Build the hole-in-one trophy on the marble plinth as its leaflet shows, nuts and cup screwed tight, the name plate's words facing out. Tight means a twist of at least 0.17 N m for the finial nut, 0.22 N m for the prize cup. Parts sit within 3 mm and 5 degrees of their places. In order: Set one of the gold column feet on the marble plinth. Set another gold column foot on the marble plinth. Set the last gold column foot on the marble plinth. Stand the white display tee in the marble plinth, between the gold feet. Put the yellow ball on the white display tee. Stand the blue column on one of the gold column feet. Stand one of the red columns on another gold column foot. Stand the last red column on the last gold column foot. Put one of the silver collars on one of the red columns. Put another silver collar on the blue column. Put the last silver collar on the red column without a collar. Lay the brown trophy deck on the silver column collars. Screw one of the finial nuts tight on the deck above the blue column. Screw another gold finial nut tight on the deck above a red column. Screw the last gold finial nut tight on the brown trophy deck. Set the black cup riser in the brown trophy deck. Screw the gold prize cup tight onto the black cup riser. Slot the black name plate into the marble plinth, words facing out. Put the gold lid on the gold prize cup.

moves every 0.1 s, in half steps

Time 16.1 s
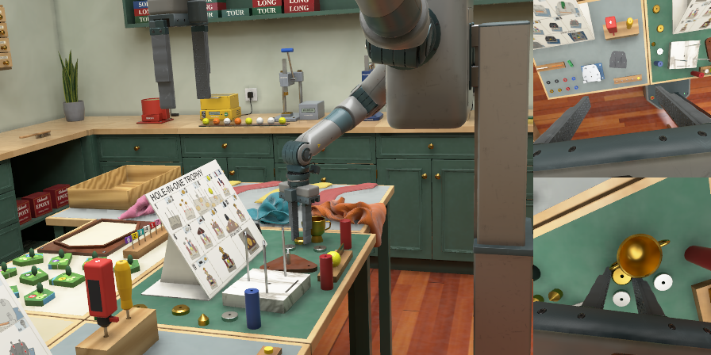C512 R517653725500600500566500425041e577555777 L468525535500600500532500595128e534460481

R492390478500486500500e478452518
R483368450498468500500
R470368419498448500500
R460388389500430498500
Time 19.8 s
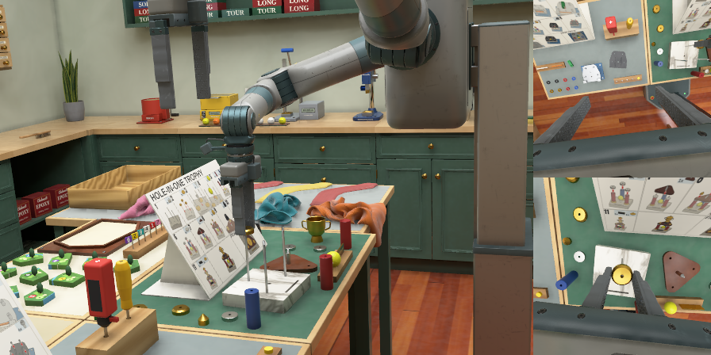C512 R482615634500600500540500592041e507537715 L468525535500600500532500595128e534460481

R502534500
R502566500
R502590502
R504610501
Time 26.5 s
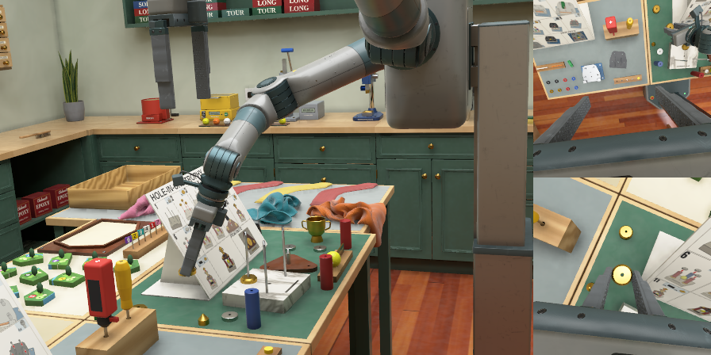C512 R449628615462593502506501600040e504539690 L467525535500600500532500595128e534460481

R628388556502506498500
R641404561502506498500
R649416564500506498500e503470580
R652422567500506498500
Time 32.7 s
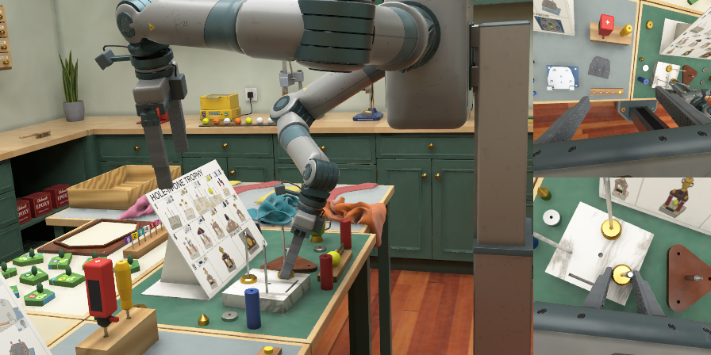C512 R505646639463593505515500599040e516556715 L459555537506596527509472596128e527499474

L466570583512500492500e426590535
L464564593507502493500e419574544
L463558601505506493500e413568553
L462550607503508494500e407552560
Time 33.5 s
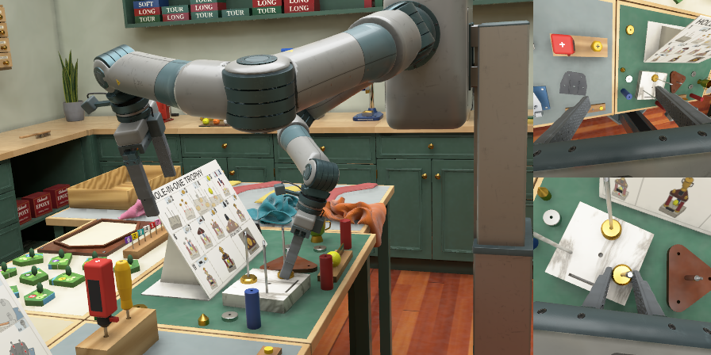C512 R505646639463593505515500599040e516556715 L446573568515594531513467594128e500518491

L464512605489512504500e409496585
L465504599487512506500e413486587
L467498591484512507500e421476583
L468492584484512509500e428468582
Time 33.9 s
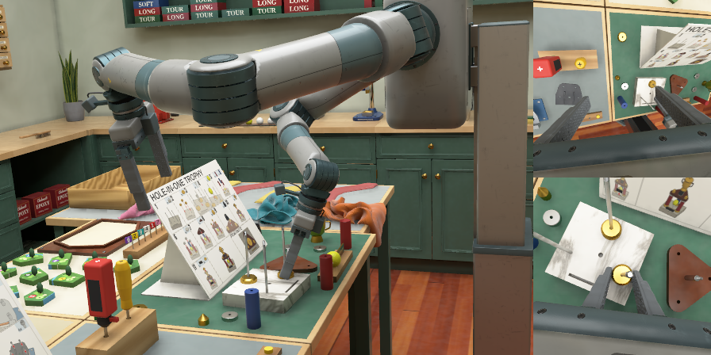C512 R505646639463593505515500599040e516556715 L440575584515596524519474595128e486517504

L470488576484512511500e434460579
L471484568484510511500e441456576
L471482560483508513500e448456574
L472480552483508513500e455454569
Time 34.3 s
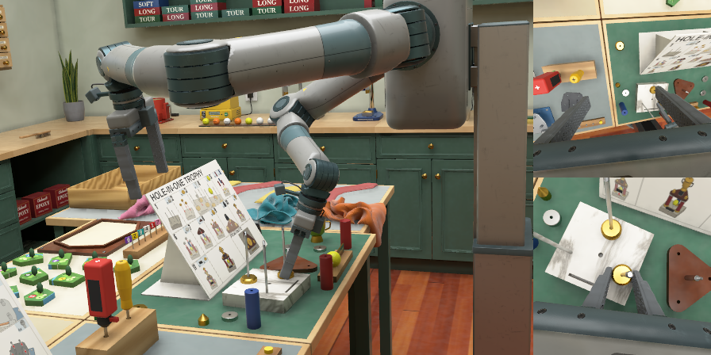C512 R505646639463593505515500599040e516556715 L435573595511598514526484595128e476510516

L475480544483506513500e462458562
L477480536486506512500e467460555
L480480531488504512500e475466548
L483480525488504510500e480464541
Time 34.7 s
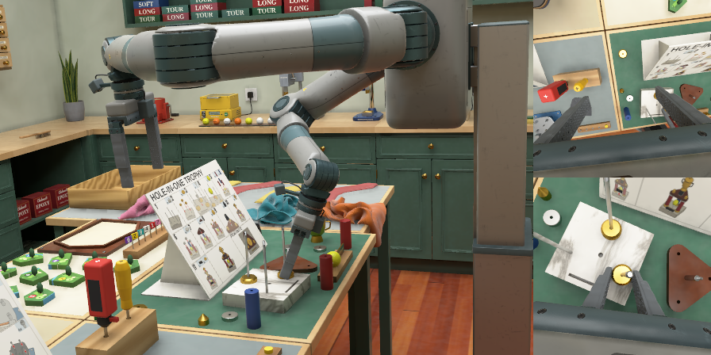C512 R505646639463593505515500599040e516556715 L431571601505600505530494595128e471503525

L486482520490502508500e483474536
L489486514493502507500e486480530
Le492486519
L499492506
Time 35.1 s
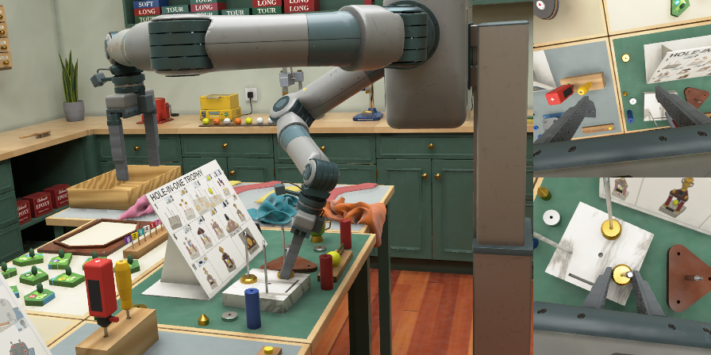C512 R505646639463593505515500599040e516556714 L428569604501600501532499595128e469499529

hold
hold
hold
L504498503
hold
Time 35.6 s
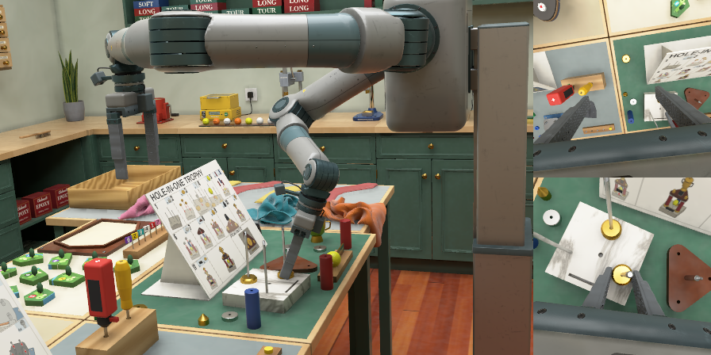C512 R505646639463593505515500599040e516557715 L428568604500600501532499595128e469498529

hold
hold
L506496503
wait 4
R502498500500500500516 L504498503498500500460
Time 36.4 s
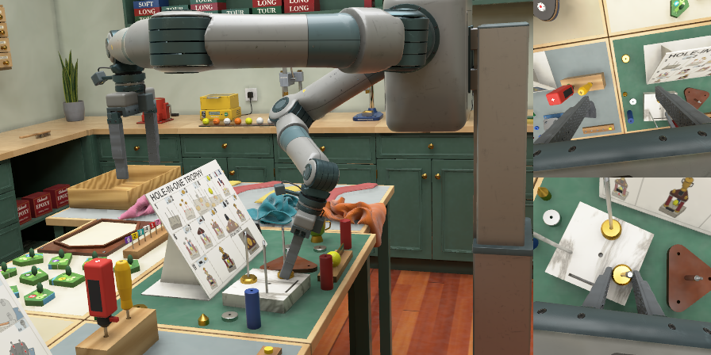C512 R505646639463593505515500599040e516557715 L428568604500600501532499595128e469498529

L504498503498500500460
L504498503500500502460
R502498500 L504496501500500502474
hold
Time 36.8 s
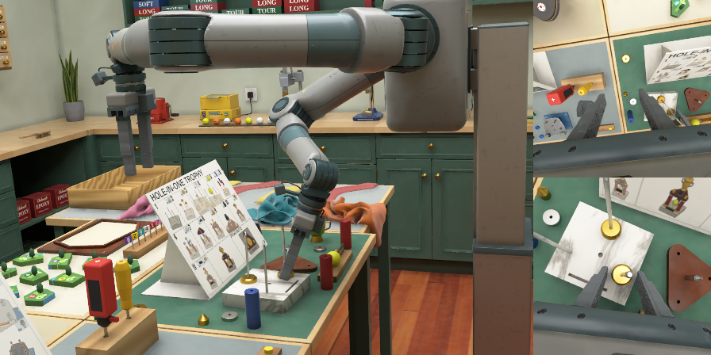C512 R505646639463593505515500599056e516557715 L428568605500600500532500595062e469498530

L504496501500500500500
R502488500 L502494502
R502466502 L499490506
R502428502 L492512513
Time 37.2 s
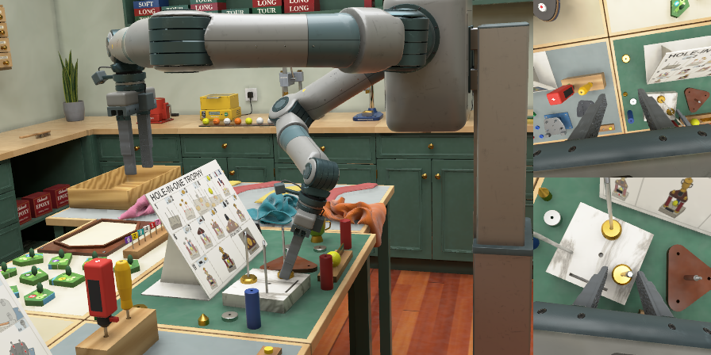C512 R505644639463593505514500599056e515556715 L428568605500600500532500595062e469498530

R502386502 L482556521
R504354511500500498500 L476604528
R508338524501500494500 L469636533e478568553
R515344552500500488500 L469650533e479570557
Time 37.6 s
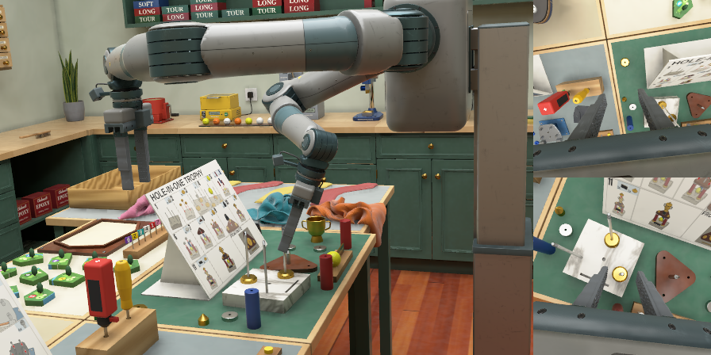C512 R505625640464593505514500599056e510545717 L424580608501600500532500595062e467504535

R523358584497500481500 L469654533e483574558
R533388616497500473500 L472654531
R540418644496502467500 L474656528499500504500
R546452659495502462500 L480656523
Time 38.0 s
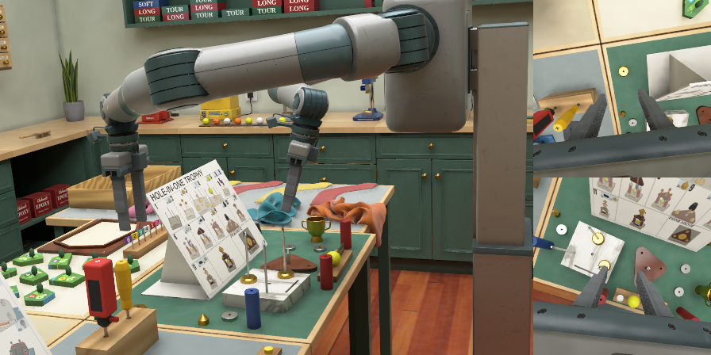C512 R509605655476597504514500599056e512529735 L419604613501600500532500595062e464516544

R548482668495502460500 L485658517
R545518653494500464500 L488654512e504588558
R538558625495500471500 L492644509e508582554
R529580587498500479500 L495620505e507568550
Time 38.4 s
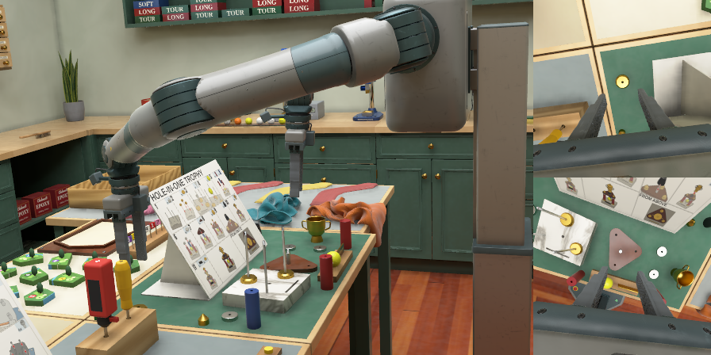C512 R515606679495600501514500599056e530523761 L417629616501600499532500595062e465530552

R517578550 L500588502
R510556522 L500556498
R505530507
hold
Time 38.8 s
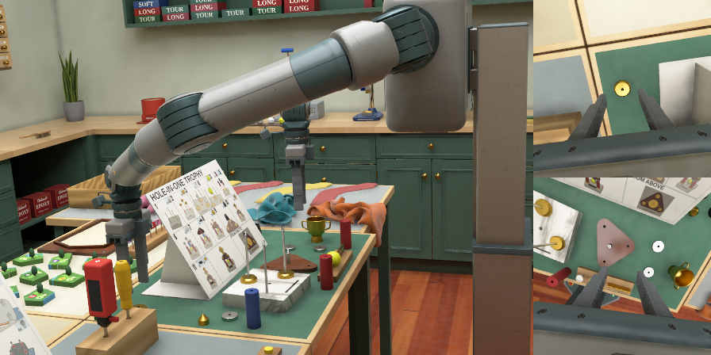C512 R517616686500600500514500599056e536528765 L416641616500600500532500595062e466537556

hold
L502498500
hold
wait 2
R500498498
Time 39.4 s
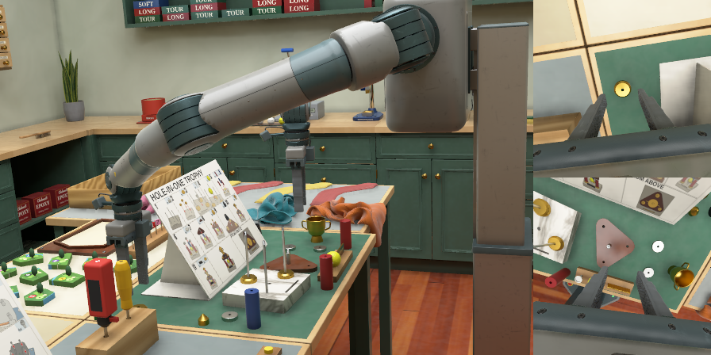C512 R517617686500600501515499599056e536529765 L416641616500600500532500595062e466537556

L500496498
R500500498
R502500498
L502498498
hold
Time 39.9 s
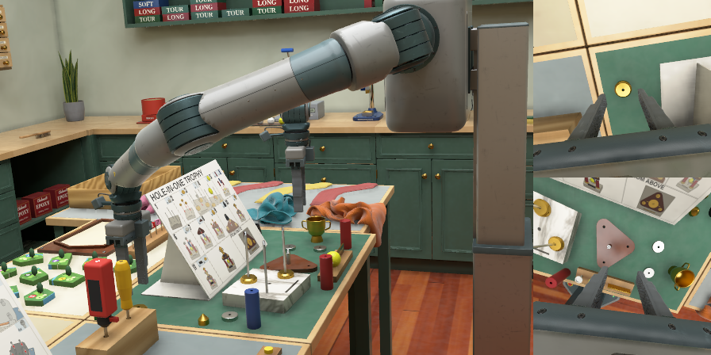C512 R517617686500600501515499599056e535529765 L416641616500600500532500595062e466537556

hold
L502516500e504508521
L504536501
L504558501
L506570501
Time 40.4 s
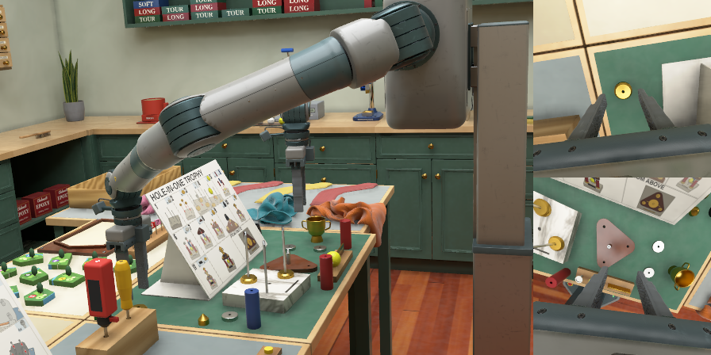C512 R517617686500600501515499599056e536528765 L416646616500600500532500595062e467539559

L504562501
L504546501
L502526500
hold
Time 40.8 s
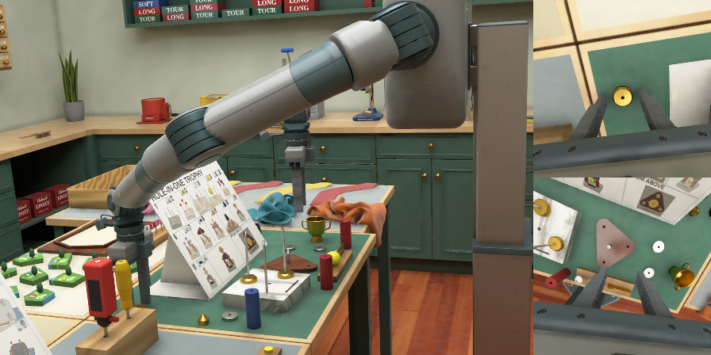C512 R517617686500600501515499599056e536528765 L416655616500600500532500595062e468545562

hold
hold
hold
L502498498500500500460
L502496498500500500460
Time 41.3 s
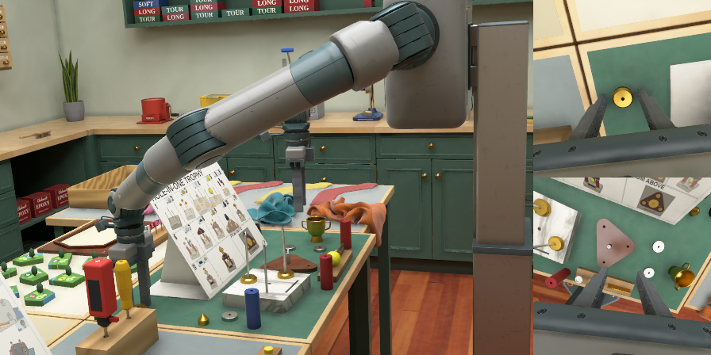C512 R517617686500600501515499599056e536528765 L416655616500600500532500595059e468545563

L502496498500500500460
L502496500500500500490
L502486500500500500490
L502466500500500500490
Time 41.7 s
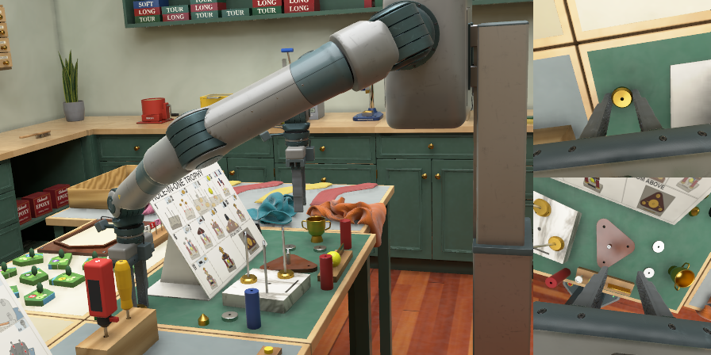C512 R517617686500600501515499599056e536528765 L416655616500600500532500595041e468545563

L502430500
L502390500e483434462
L504356499e478414455
L506336499e477404457
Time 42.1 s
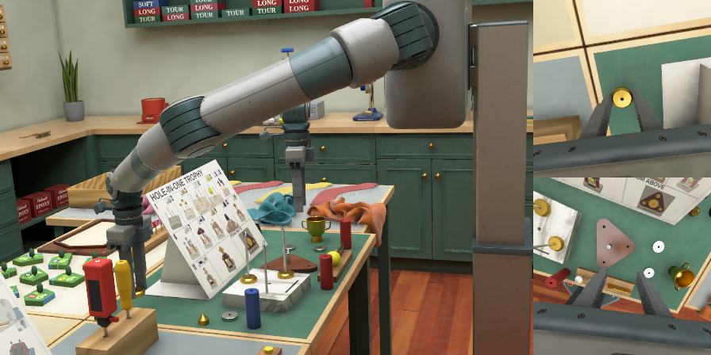C512 R517617686500600501515499599056e536528765 L416641616499600500532501595041e466536557

L518330499
L535332498
L565346498
L596366498e506430436
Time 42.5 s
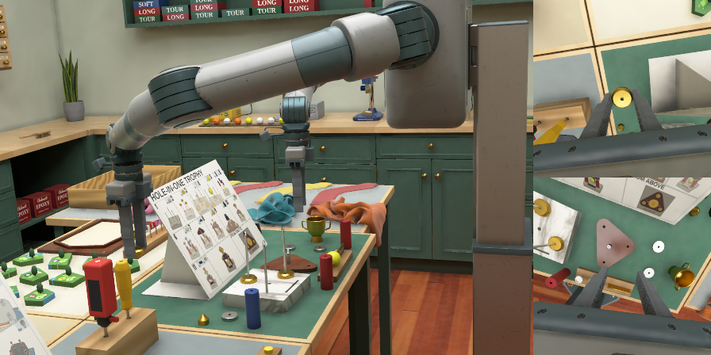C512 R517617686500600501515499599056e536528765 L420615616499600500532501595041e464522547

L629396496e509442439
L651428496
L668456495
L674474494
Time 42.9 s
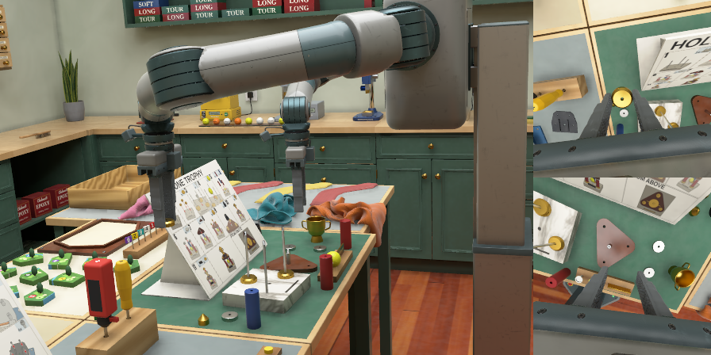C512 R517617686500600501515499599056e536528765 L441602615498600500532501595041e467514536

L676484494
L676488494e510506481
L678494494e505510495
L678498494e501516506
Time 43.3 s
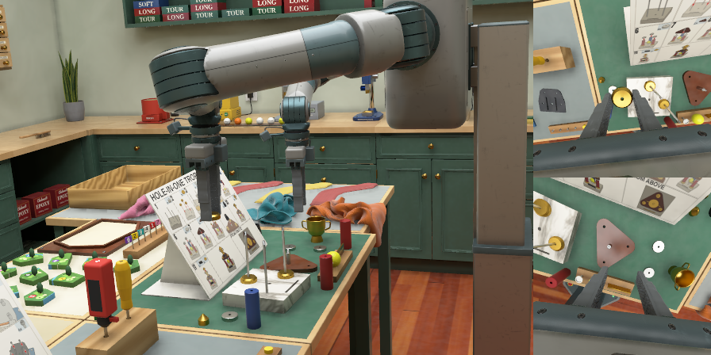C512 R517617686500600501515499599056e536528765 L468599615499600500532501595041e469514532

L664520494e498530512
L635552495
L596572498
L557572498
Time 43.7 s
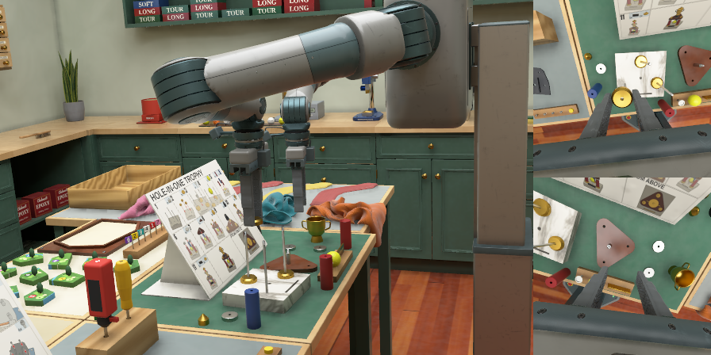C512 R517617686500600501515499599056e536528765 L490605614499600499532501595041e469521534

L527552499
hold
hold
L504502501
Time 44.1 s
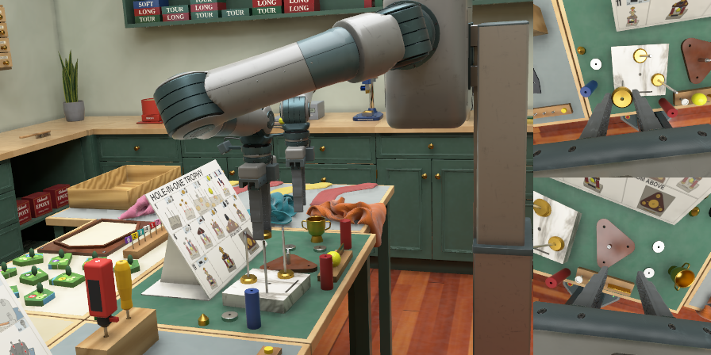C512 R517617686500600501515499599056e536528765 L493612614500600500532500595041e469526535

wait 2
L502498500
hold
L502500500
L504504501
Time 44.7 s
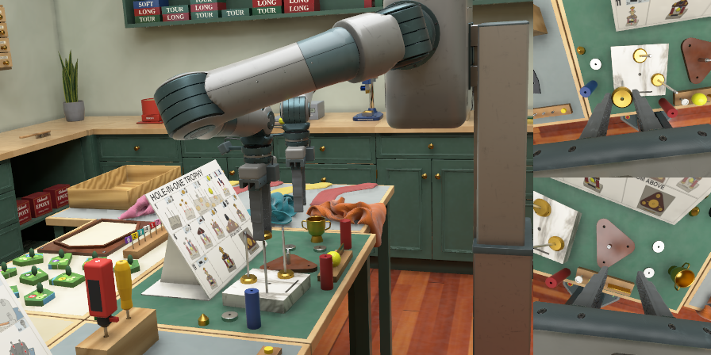C512 R517617686500600501515499599056e536528765 L493612614500600500532500595041e469526535

L504508501
L504510501
L502510500
L502510500
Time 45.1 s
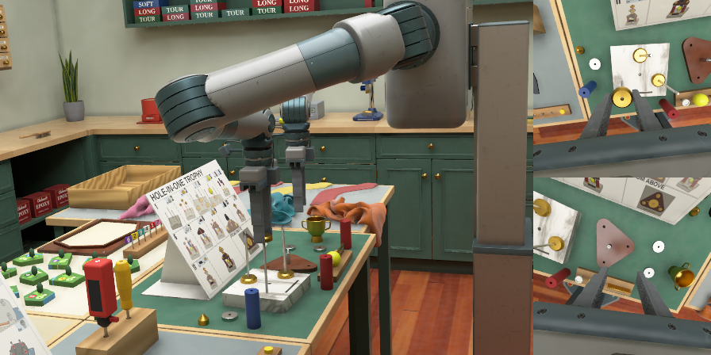C512 R517617686500600501515499599056e536528765 L493614614500600500532500595041e469527535

L502508500
hold
hold
hold
hold
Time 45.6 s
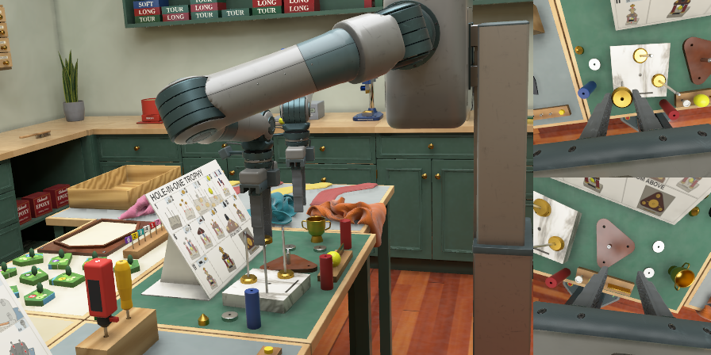C512 R517617686500600501515499599056e536528765 L493615614500600500532500595041e470528535

L504514501
L504534501
L502566498
L502590498e511548508
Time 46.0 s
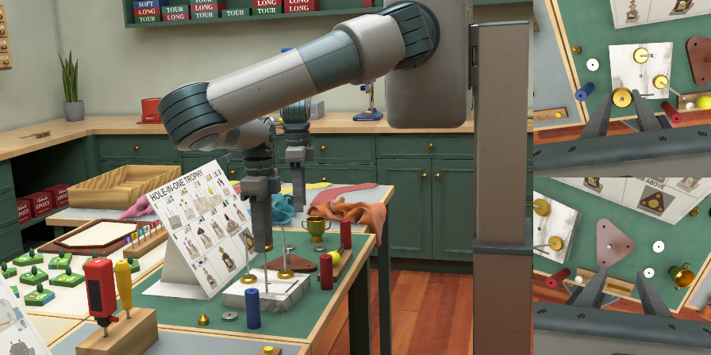C512 R517617686500600501515499599056e536528765 L493621614500600500532500595041e470531536

L502610498
L502614500
L502606498
L502588498
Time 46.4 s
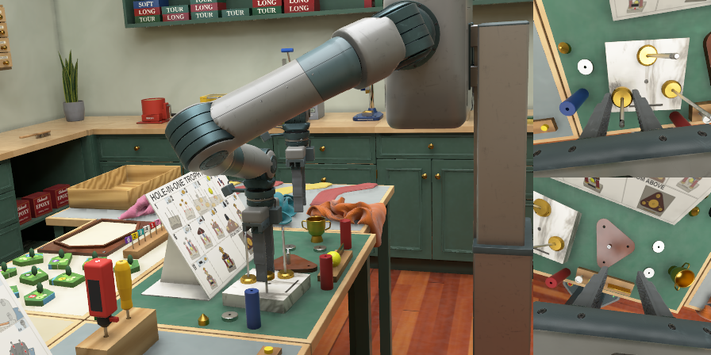C512 R517617686500600501515499599056e536528765 L493639614500600499532500595041e473540538

L502564498
L502542498
L502522500
hold
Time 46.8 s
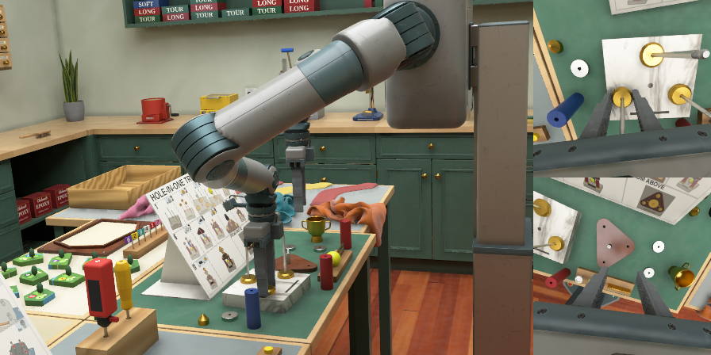C512 R517617686500600501515499599056e536528765 L493646614500600500532500595041e475546538

L502502500
hold
hold
L502498500500500500516
hold
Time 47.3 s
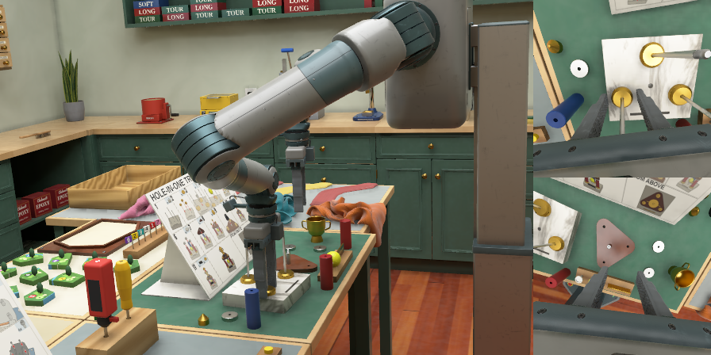C512 R517617686500600501515499599056e536528765 L493647614500600500532500595057e475546538

hold
hold
R498488502 L502488498e493488503
R487472504 L502470498
R461468513 L502436500
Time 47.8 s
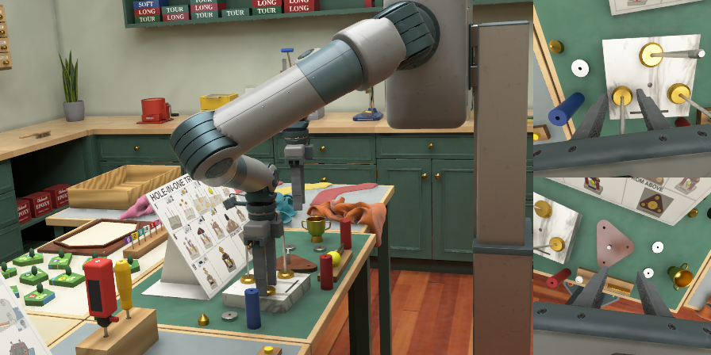C512 R516615686500600501515499599056e536527765 L494644614500600500532500595057e474545538

R426478525498500500500 L502396500
R415500529 L503364505500502500500e475424491
R432518524 L513344508500508500500
R461526515 L528346526500520500500
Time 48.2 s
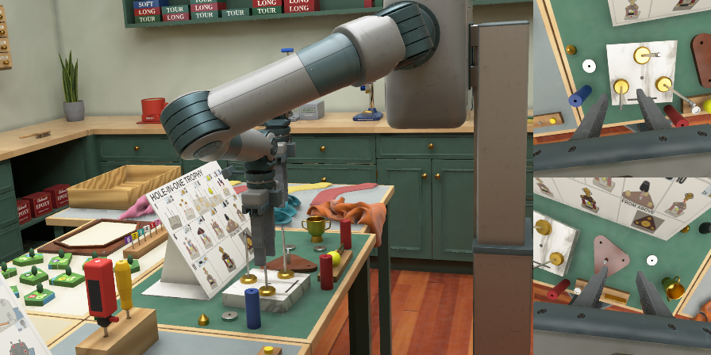C512 R504615690501600500515500599056e535524766 L494624615499600501534500594057e471535537

L550362546498536500500
L569394566498552500500
L585436579498564500500e459474633
L591474588498570498500
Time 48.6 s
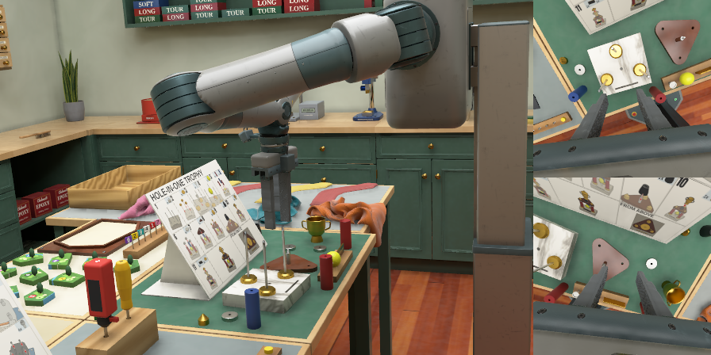C512 R503617690500600500515500599056e535525765 L504608624499600500558500582057e465526549

L595502591498572498500
L597518591500572498500
L597524589500572500500
L595538589500572500500
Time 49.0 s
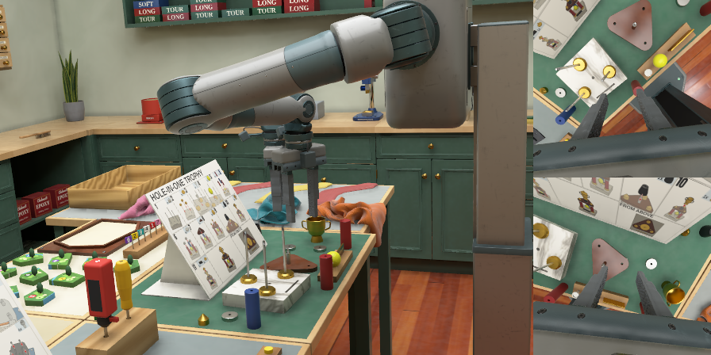C512 R503617690500600500515500599056e535525765 L519611639500600500585500553057e463530574

L594558587500570500500e527544651
L582584574500560498500e535556620
L561604554502544498500e540566583
L537604533502528500500
